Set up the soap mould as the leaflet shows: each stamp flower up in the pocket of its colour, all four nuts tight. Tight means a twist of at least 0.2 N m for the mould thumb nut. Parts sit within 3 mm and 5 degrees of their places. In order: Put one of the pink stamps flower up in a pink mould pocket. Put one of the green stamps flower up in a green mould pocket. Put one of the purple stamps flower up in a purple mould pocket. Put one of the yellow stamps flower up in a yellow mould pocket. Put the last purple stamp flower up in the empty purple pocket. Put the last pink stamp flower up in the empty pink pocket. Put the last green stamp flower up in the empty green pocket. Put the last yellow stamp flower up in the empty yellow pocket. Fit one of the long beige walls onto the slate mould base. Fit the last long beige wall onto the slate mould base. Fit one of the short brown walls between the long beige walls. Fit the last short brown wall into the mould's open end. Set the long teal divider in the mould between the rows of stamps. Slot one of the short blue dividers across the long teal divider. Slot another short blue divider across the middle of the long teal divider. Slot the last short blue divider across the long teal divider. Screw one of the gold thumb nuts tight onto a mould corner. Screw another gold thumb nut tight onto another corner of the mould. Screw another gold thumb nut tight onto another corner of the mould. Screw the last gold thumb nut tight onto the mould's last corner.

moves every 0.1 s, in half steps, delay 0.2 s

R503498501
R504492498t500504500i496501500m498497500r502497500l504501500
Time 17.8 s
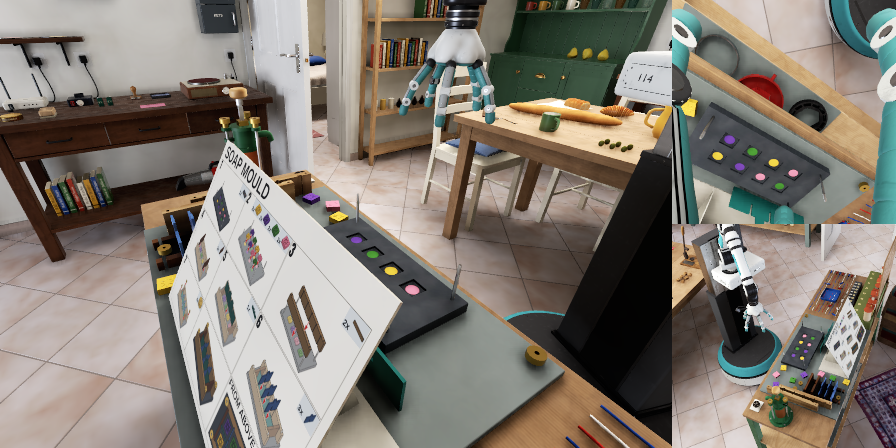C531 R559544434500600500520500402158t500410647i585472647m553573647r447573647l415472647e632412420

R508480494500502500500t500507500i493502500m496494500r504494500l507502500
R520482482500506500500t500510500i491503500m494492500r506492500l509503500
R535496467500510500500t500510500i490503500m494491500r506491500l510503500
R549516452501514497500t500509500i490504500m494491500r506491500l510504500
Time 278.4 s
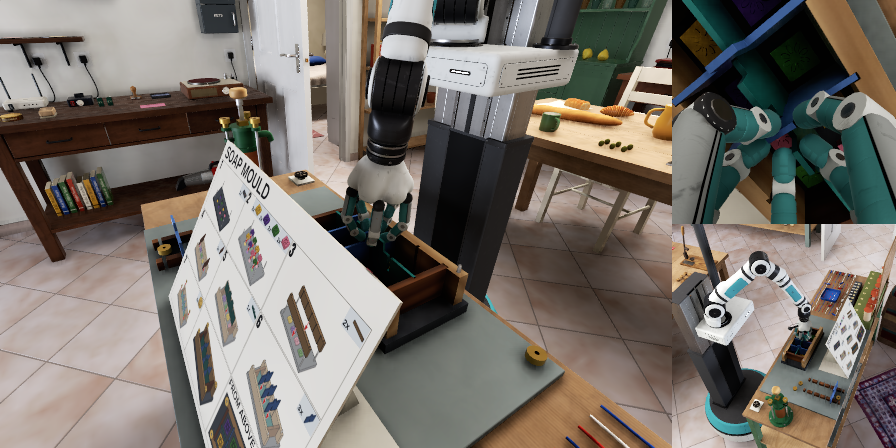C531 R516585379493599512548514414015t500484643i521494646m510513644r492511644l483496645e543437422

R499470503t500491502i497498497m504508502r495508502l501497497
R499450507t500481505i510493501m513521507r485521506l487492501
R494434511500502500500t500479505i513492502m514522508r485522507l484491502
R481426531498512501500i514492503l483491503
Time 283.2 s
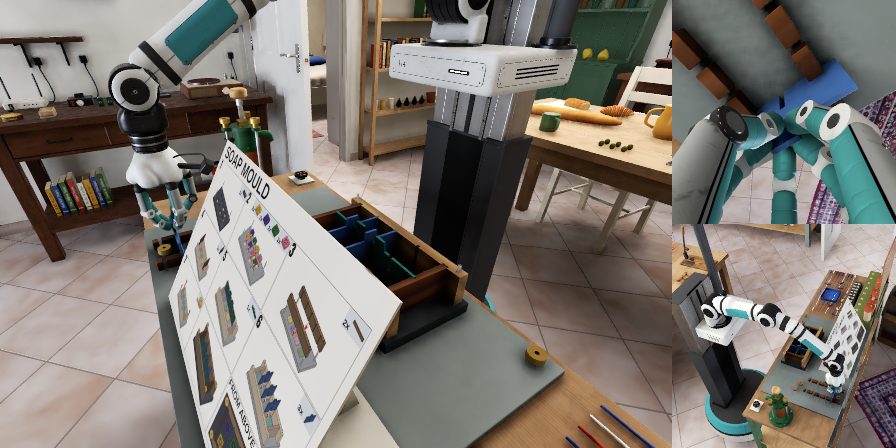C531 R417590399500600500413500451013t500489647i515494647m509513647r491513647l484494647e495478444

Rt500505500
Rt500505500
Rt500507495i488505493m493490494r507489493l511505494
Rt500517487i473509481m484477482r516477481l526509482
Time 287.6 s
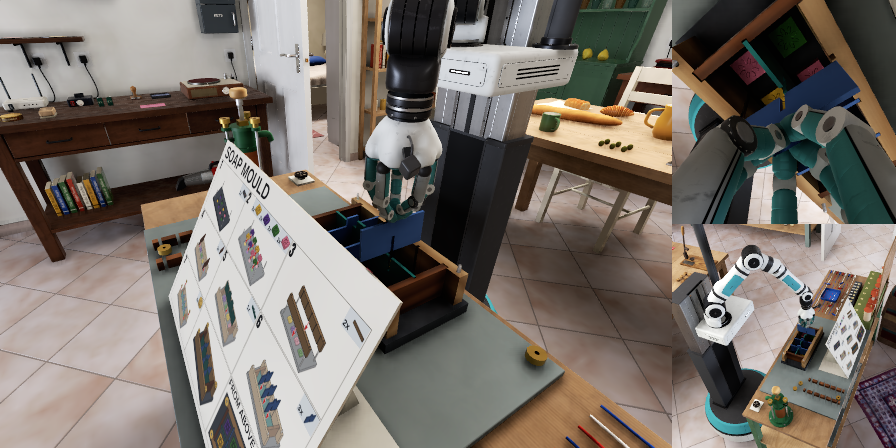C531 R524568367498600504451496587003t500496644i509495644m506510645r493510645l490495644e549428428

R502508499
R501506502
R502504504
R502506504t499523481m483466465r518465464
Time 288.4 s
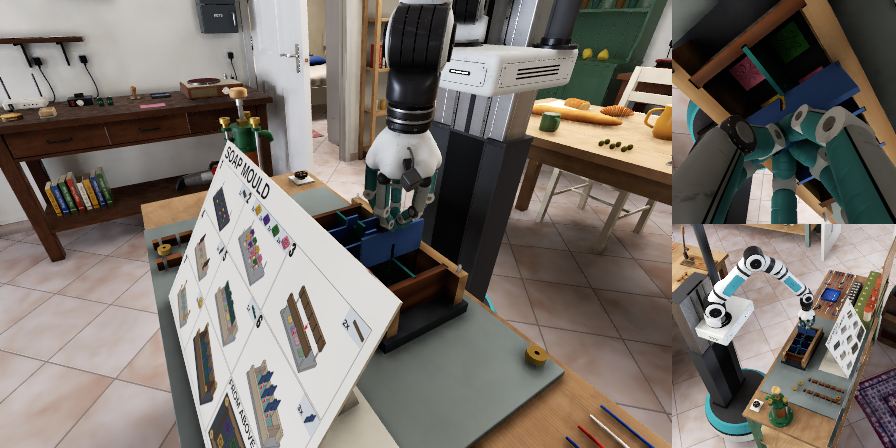C531 R524572367498600504450496586002t500495644i509495644m506510644r493509645l491495644e548431426

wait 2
R502502504
R502508504
R502510504
R499508503
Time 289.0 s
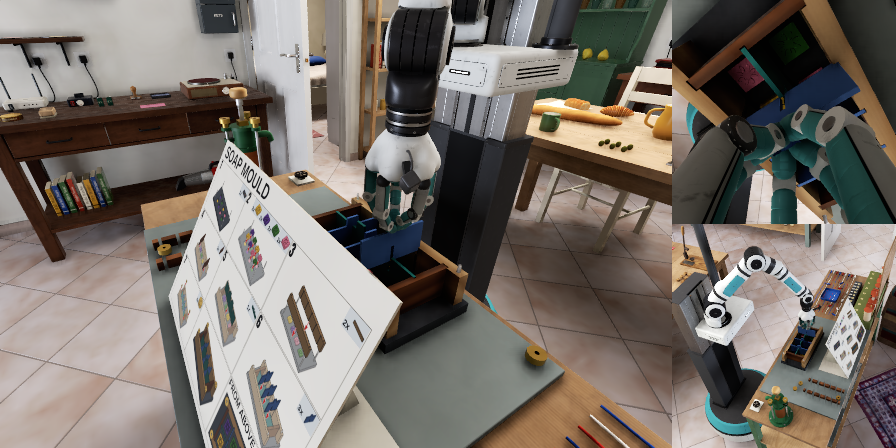C531 R524573367498600504450496586002t500495644i509495644m506510644r493509645l491494644e548432425

R499508503
R499510503
R501510502
R501508502
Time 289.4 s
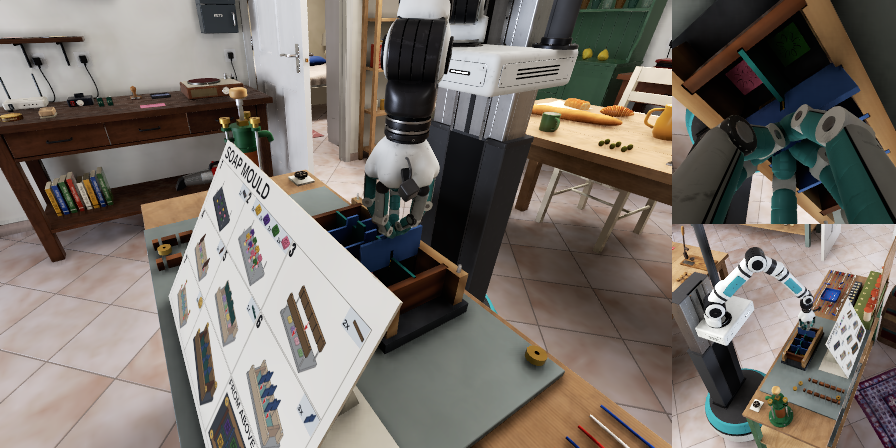C531 R524576367498600504450496586002t500495644i509495644m506510644r493509645l491494644e547433424

R502508504t499524481m484466465
R502508504
R502510504
R501510502
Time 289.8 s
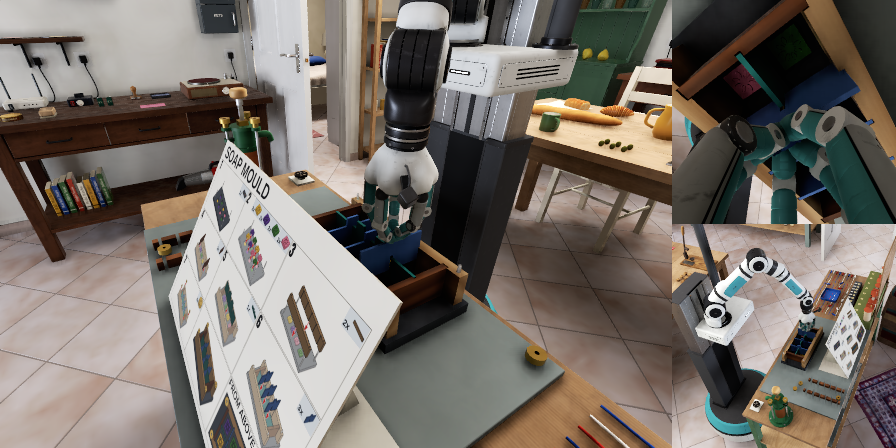C531 R524578367498600504450496586002t500495644i509495644m506509644r493509645l491494644e547435423

R499508503
R499508503
R501510502
R502510504
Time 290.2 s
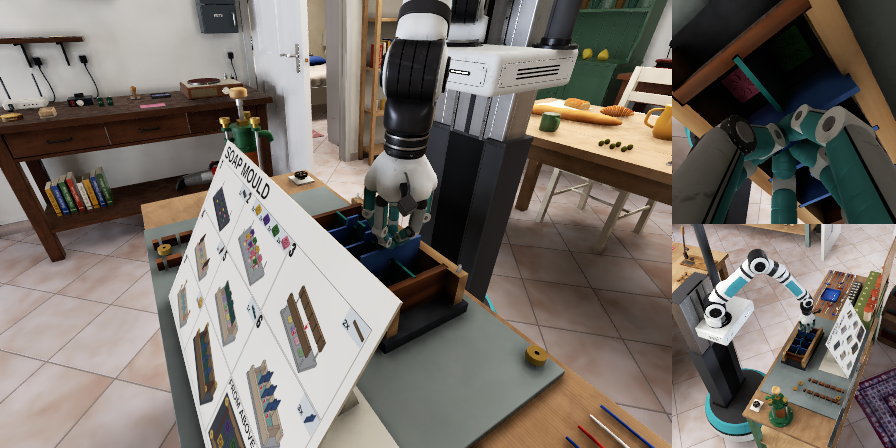C531 R523581367498600504450496586002t500495644i509495644m506509644r493509645l491494644e546436422

R502508504
R501508502t499524481m485466465r517465464
R501508502
R502510504
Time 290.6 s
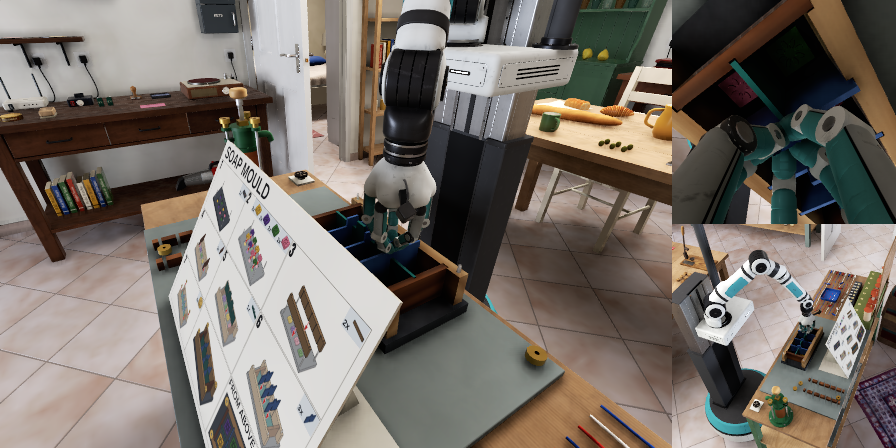C531 R524583367498600504450496586002t500495644i509495644m506509644r493509645l491494644e546438420

R502510504
R499506503
hold
hold
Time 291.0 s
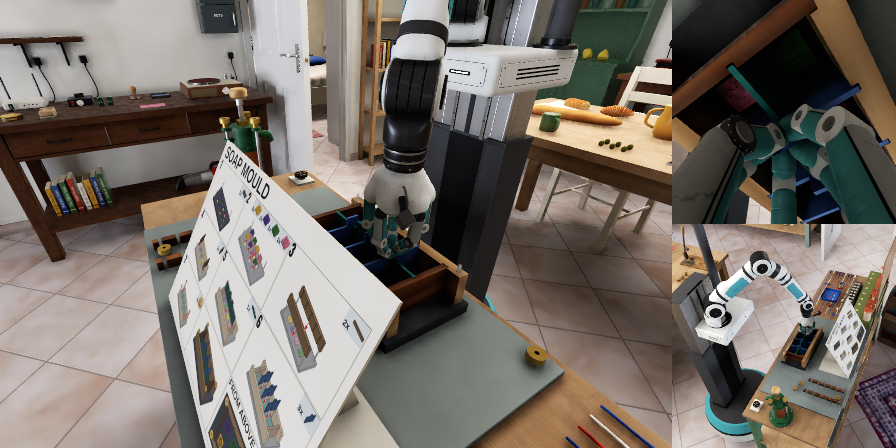C531 R524586367498600504450496586002t500495644i509495644m506509644r493509645l491494644e546439419

R501498502t499522483i467513469m483468468r518468467l531513471
Rt500510493i483507488m492484489r508484488l516507489
Rt500499500i499500500m500499500r500499500l501500500
Ri501500500m501500500r499500500l499500500
Rm501500499r500500499
Rt500500499m500500499r500500499
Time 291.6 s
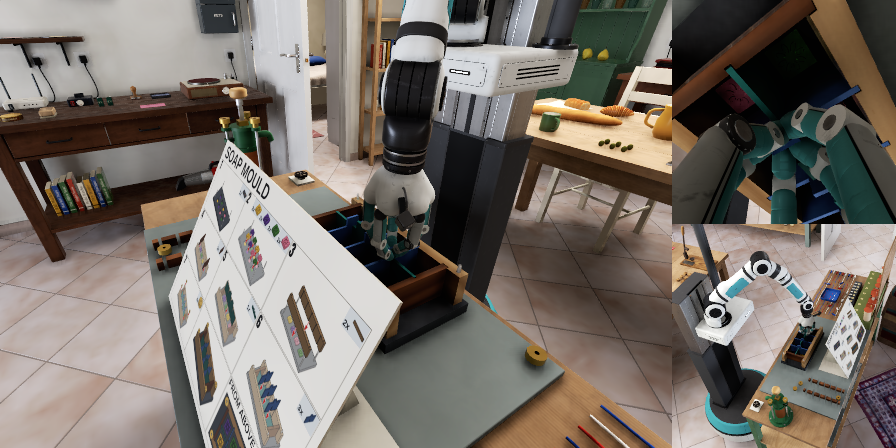C531 R524585367498600504450496586007t500493645i513493646m507511645r492511646l487493645e546439419

Rt500499499i500501498m501501499r499501499l500501498
Rt500493500i504500499m504504500r496504500l496500499
Rt500488501i507499500m508508500r493508500l492499500
Rt500488502i506500501m508508502r493508501l492500502
Rt500491502m504505502r497505501
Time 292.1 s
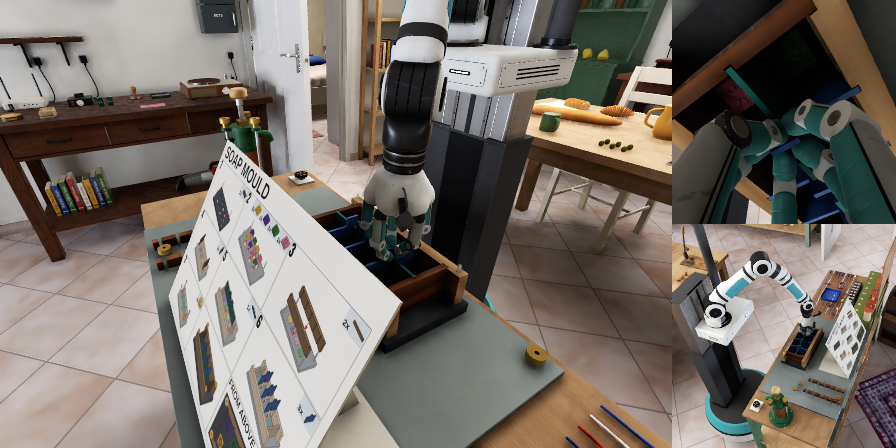C531 R524586367498600504450496586012t500490644i515493645m509513645r491513645l485492644e546439419

Ri502501501m501501502r500501502l498501502
Rm499499501r502498501
Rm498498500l501501500
hold
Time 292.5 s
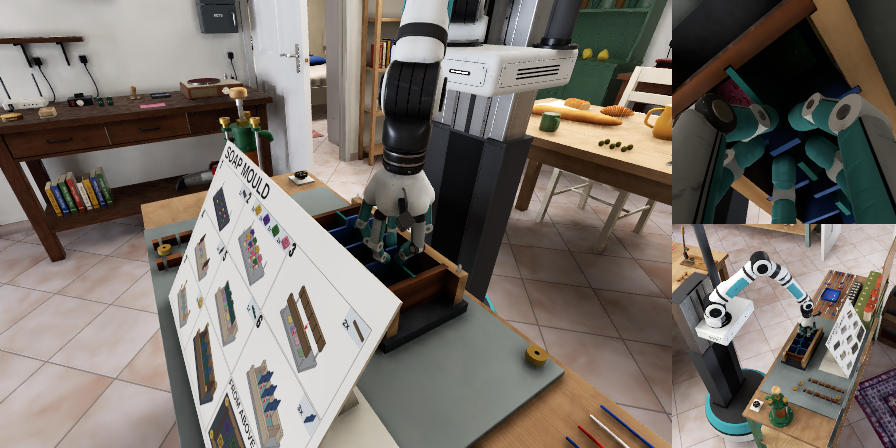C531 R524586367498600504450496586030t500479647i520493646m514520647r486519647l479493647e546439419

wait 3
R501496502
hold
hold
R502480504t500499500i501500500r499501500
